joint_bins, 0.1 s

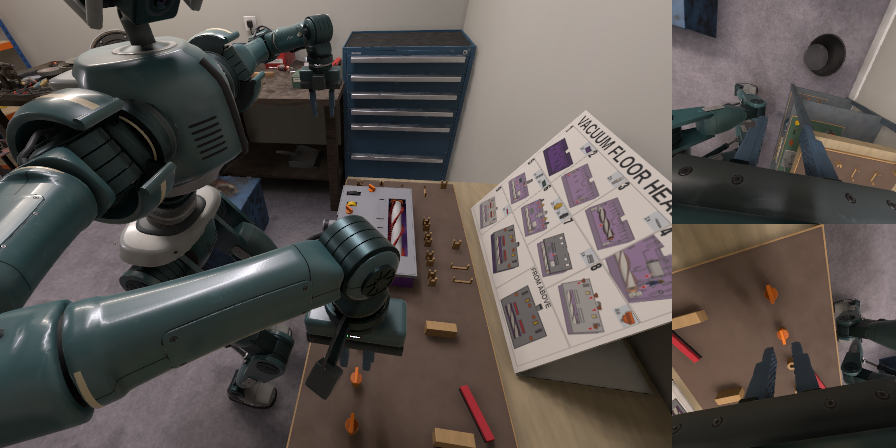R joints 111 69 -117 110 -85 81 -49, 416 -341 92, 0 0 -100, -100 4 0, 20. L joints 118 95 -100 140 -79 103 -45, 260 346 165, 0 1 -100, 100 0 0, 40. Torso joints 354. Base. Camera 430 -528 507, -13 74 -66, 99 14 -4

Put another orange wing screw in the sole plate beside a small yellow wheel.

128 128 128 128 128 128 128 47 128 128 128 128 128 128 128 92 128 128 128 128
